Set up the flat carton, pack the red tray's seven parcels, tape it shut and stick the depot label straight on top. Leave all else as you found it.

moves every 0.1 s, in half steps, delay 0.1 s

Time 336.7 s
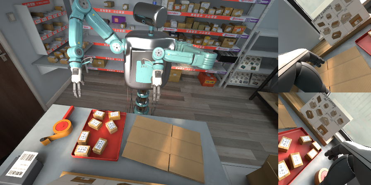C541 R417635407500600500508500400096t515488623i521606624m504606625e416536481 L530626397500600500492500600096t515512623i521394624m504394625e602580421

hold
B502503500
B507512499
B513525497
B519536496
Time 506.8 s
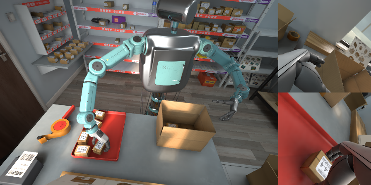C541 R453692344477596486593517468063t516508625i521586626m504584626e446601413 L632644383403526501494473596096t515512623i521394624m504394626e688613477

Rt500509499i500491499m500494499
Rt500500499i500500499m500499499
Rt500506499i500498499m500498499
Rt500512499i500495499m500495499
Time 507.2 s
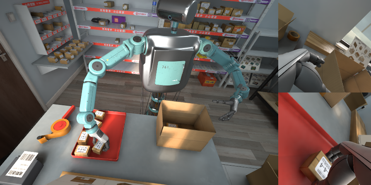C541 R453692344477596486593517468052t516512624i521580625m504578625e446601413 L632644383403526501494473596096t515512623i521394624m504394626e688613477

Rt500514499i500492500m500494499
Rt500516498i500490499m500491498
Ri499489499m500490498
hold
hold
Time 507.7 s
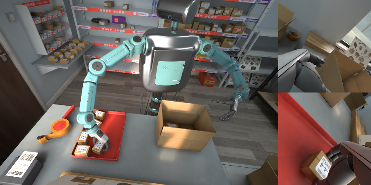C541 R453692344477596486593517468049t516514624i521578625m504577625e446601413 L632644383403526501494473596096t515512623i521394624m504394626e688613477

R501452498
R503406499500498500500
R508390503
R518400509e470438528
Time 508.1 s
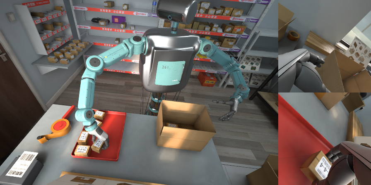C541 R453680344477596485593517468049t516514624i521578625m504577625e440591417 L632644383403526501494473596096t515512623i521394624m504394626e688613477

R539414516500498500500e474448528
R559426523500496500500
R578438530501494498500
R587444536501494498500
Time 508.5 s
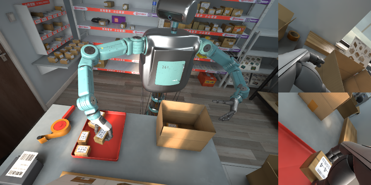C541 R461664347477596485594518470049t516514624i521578625m504577625e436583422 L632644383403526501494473596096t515512623i521394624m504394626e688613477

R593448537501494498500
R593450537501492498500
R593450537502492501500
R593448537502494501500e506478487
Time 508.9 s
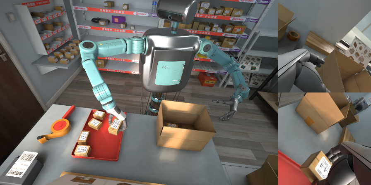C541 R480652355478596484595517475049t516514624i521578625m504577625e434580425 L632644383403526501494473596096t515512623i521394624m504394626e688613477

R596448537501494498500e514476483
R596450537501492498500e515476477
R594452536501492498500e524474468
R593454533501494498500
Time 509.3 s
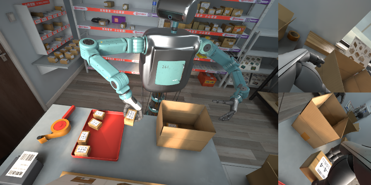C541 R500641363479596483596518480049t516514624i521578625m504577625e437575422 L632644383403526501494473596096t515512623i521394624m504394626e688613477

R597460528500494500500
R599466520500494500500
R603474511501494498500
R606482503t499517498i500491499m500492499e572468438
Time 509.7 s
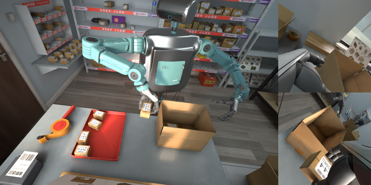C541 R524632370479596482597518485049t516514624i521578625m504577625e448568408 L632643383403526501494473596096t515512623i521394624m504394626e688613477

R608492497500496500500
R609500491498496499500
R607512487499496497500
R602522484
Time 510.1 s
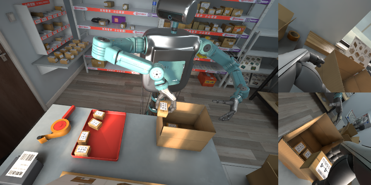C541 R544630369480596482597518487049t515514624i521578625m504577626e463564398 L632644383403526501494473596096t515512623i521394624m504394626e688613477

R597534480500498500500e597512459
R594544478e597518466
R589556477e595532472
R583566476e588544479 Le500500500
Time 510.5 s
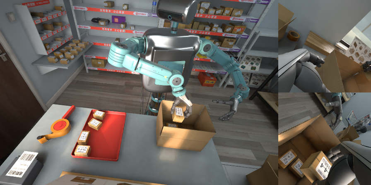C541 R565637365480596482598518488049t514514624i521578625m504577626e484567389 L632644383403526501494473596096t515512623i521394624m504394626e688613477

R580570474e584554486
R574576475e581558494
R562582479e572562500
R547588483e558560507
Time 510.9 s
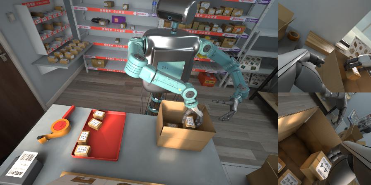C541 R585654360480596482598518489049t514514624i521578625m504577626e507581386 L632643383403526501494473596096t515512623i521394624m504394626e688613477

R527600489e545570508
R513604492e533570512
R503610495e528570516
R498604496e523568520
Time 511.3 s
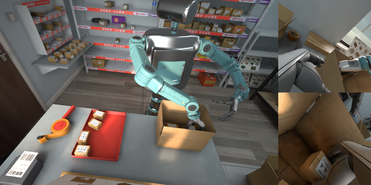C541 R591675358480596482598518488049t514514624i521578625m504577626e516595389 L632644383403526501494473596096t515512623i521394624m504394626e688613477

R497584498498498499500t502516498e516558520
R497558498t501512498i500493499m501493498e508546517
R497530498t500504500i500498500m500498500
Rt499500500i500501500m500501500
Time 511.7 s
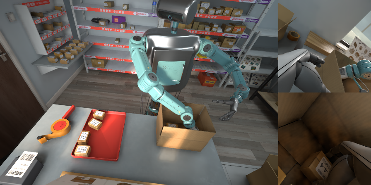C541 R591690358481596482598517489049t515514624i521578625m504577626e519604392 L632644383403526501494473596096t515512623i521394624m504394626e688613477

Rt499499500i500502500m500502500
Rt500499500i500502500m500502500
Rt500498500i500502500m500502500
Rt500495500i500505500m500507500
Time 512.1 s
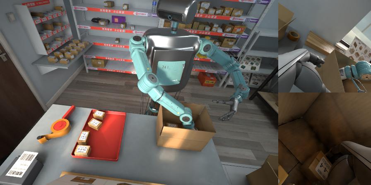C541 R591691358481596481598517489053t514511624i521580625m504580626e519605392 L632644383403526501494473596096t515512623i521394624m504394626e688613477

Rt500495500i500505500m500507499
R500502500t500497500i500504500m500505499
hold
Rt501501500
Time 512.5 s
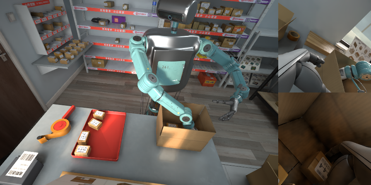C541 R591691358481596481598517489064t514507624i521585626m504586625e519606392 L632644383403526501494473596096t515512623i521394624m504394626e688613477

hold
Rm500499500
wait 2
R500454500
R500408500
R496388499
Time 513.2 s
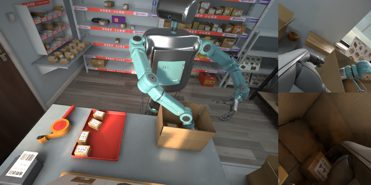C541 R591688358481596481598517489063t515508624i521585626m504586625e518603391 L632644383403526501494473596096t515512623i521394624m504394626e688613477

R494392501e472426481
R488396504
R476402508
R458410513
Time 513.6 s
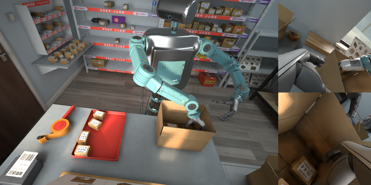C541 R590665358481596481598517489063t515508624i521585626m504586625e511588387 L632644383403526501494473596096t515512623i521394624m504394626e688613477

R445416519e435438497
R434422521e428440503
R424430524
R417438524504502501500
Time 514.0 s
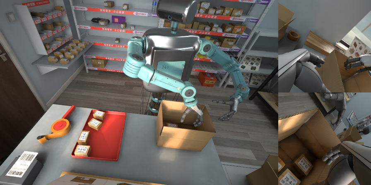C541 R579646362481596481598517489063t515508624i521585626m504586625e497575386 L632644383403526501494473596096t515512623i521394624m504394626e688613477

R412448521t500497500i500503500m500503500
R409458519507504500500t500491500i500509500m500509500
R404470518510506499500t500486500i500514500m500514500e410488534
R397484514513506499500t500487500i500510500m500513500e408492542
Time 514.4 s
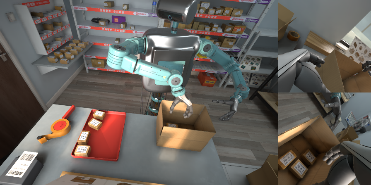C541 R560635366482597483598517488069t515505625i521589626m504589625e477568391 L632644383403526501494473596096t515512623i521394624m504394626e688613477

R394494512514506497500i500507500
R391500512516508498500
R391506512516508498500
R394514516514508500500
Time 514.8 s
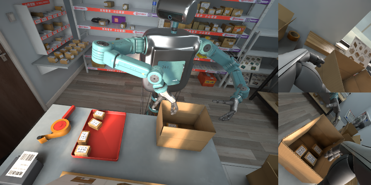C541 R535632370483598494597516484095t515492624i521602626m504602625e453570404 L632644383403526501494473596096t515512623i521394624m504394626e688613477

R396522520513508499500
R400530525513506499500
R402538529513506499500e444524566
R404542530510506499500e452520569
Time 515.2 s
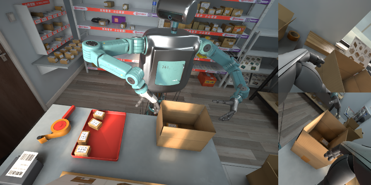C541 R516636374484599503597516481094t515492624i521601626m504602625e441575415 L632644383403526501494473596096t515512623i521394624m504394626e688613477

R405542531508504498500
R406544534510504499500
R406546534509506501500
R407546532510506499500
